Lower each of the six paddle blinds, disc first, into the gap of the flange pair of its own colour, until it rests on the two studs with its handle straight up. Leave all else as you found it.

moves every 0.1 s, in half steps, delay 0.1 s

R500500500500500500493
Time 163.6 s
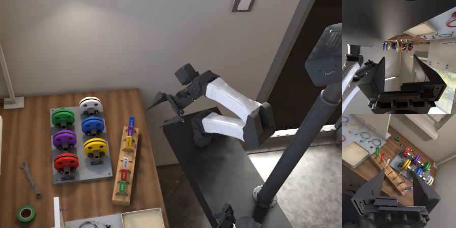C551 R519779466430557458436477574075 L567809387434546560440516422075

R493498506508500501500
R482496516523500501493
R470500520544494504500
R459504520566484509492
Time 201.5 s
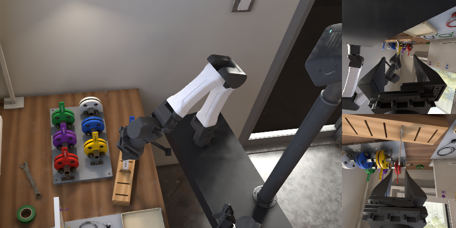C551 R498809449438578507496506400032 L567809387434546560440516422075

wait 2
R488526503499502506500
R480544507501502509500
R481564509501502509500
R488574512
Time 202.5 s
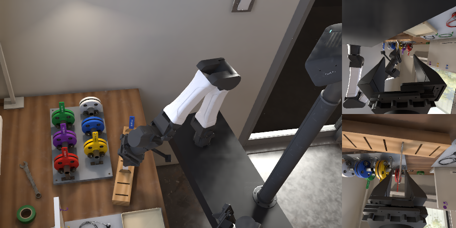C551 R498821450439579508496507400028 L567809387434546560440516422075

hold
R497512512
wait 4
R497480512504500500500
R496448509504498500500
R495420507502488496500
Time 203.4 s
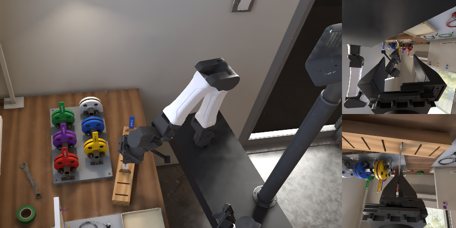C551 R498821450438578507496506400002 L567809387434546560440516422075

R492398508498478495500
R476392525495470496500
R464402548495462496500
R455420574495462491500
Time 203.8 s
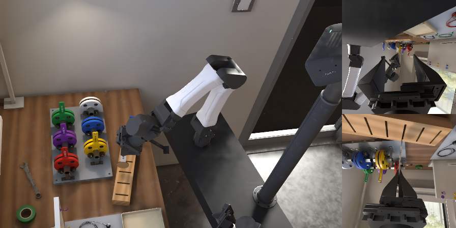C551 R495809451437578502501504400002 L567809387434546560440516422075

R446434590495462491500
R440438594494462493500
R436442594493462497500
R436448594493464497500
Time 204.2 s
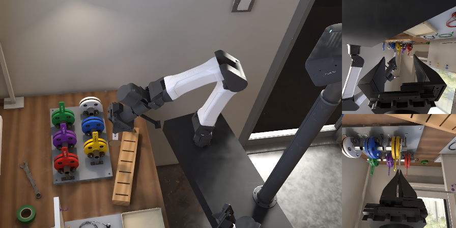C551 R486798467438578496509502400002 L567809387434546560440516422075

R439450598493466497500
R440450600493468497500
R439450602492470499500
R438454604492472499500
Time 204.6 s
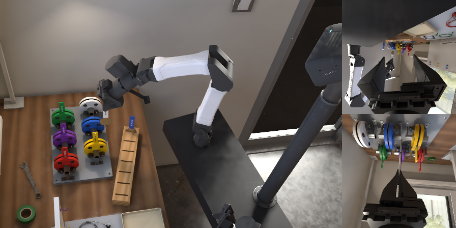C551 R475790485438578489517500401002 L567809387434546560440516422075

R439460607
R440472605
R443484604494484498500
R450500592494488498500
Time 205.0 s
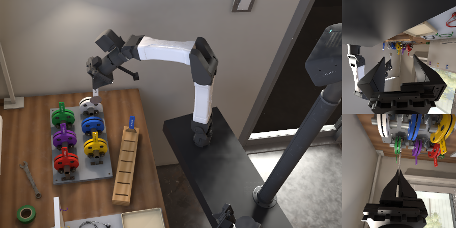C551 R464783504437577485523500403002 L567809387434546560440516422075

R459514576496494498500
R472534551496496498500
R481544529496498498500
R488538512
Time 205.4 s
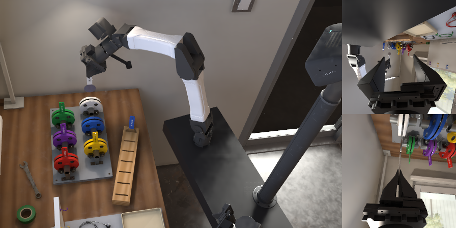C551 R458785516438577485523500403002 L567809387434546560440516422075

hold
hold
hold
R481502503501496513500
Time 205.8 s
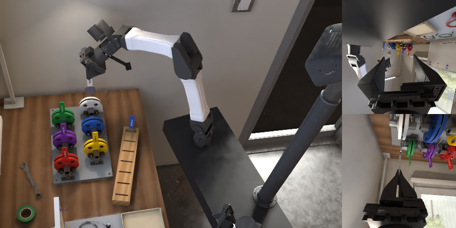C551 R458787517439578485523498403002 L567809387434546560440516422075

R478498501500494520500
R478526500500496515500
R484550502498496510500
R486552503499498506500
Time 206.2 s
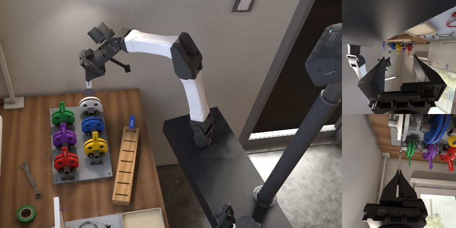C551 R457791516438577484524498403002 L567809387434546560440516422075

R488548503
R488544502498498504500
R491542501
R494534499
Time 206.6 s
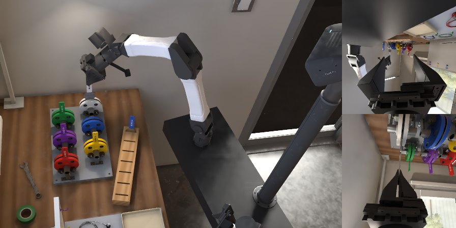C551 R457796516438576484524498403002 L567809387434546560440516422075

R494528499
hold
hold
R491528507501502503500
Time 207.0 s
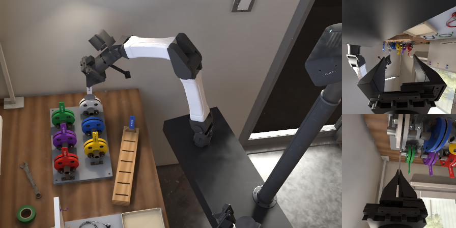C551 R457798516437576484524499403002 L567809387434546560440516422075

R487542514503508503500
R489560515
R489574515503508503500
R492582514502506501500
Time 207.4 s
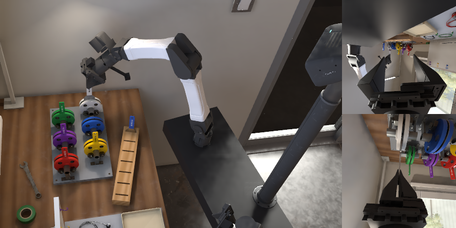C551 R457801517437576484523499403002 L567809387434546560440516422075

R500584511501506498500
R510582507499506491500
R522576500498506488500
R514554502499504491500
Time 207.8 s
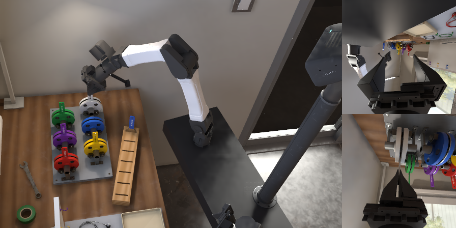C551 R458811517438577485522498402002 L567809387434546560440516422075

R507536503500504496500
R507530503
hold
R507530503500504496500
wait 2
R506522502500502496530
R504516502499502497500
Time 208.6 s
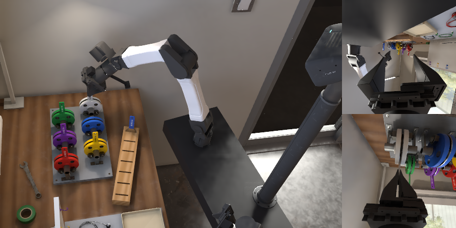C551 R458812517438577485521498402002 L567809387434546560440516422075

hold
hold
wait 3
R528492501499508493500
R554472497498514488500
